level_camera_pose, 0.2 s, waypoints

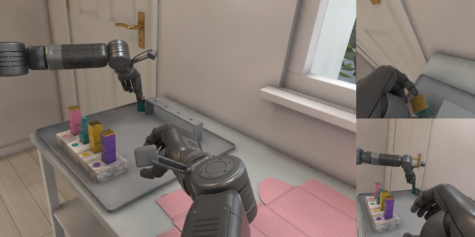R -40 314 461, -54 70 46, 10 -50 86, 36, tips 15 21 124, 21 72 125, 4 72 125, -12 73 122, -28 75 109. L -118 418 1006, 25 97 3, 10 0 -100, 22, tips 15 -21 124, 15 -73 125, 7 -44 74, -10 -40 66, -22 -39 60. Base. Camera 472, 2 44 90, 100 -5 0
R490578365446570546510450586036t500500500i500500500m500500500r500500500l500500500 L471605501525597503510500400022t500500500i500500500m500500500r500500500l500500500 B500500500

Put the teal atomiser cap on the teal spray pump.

R490578365446570547510450586037 L471606502525597503510500401022i500501500
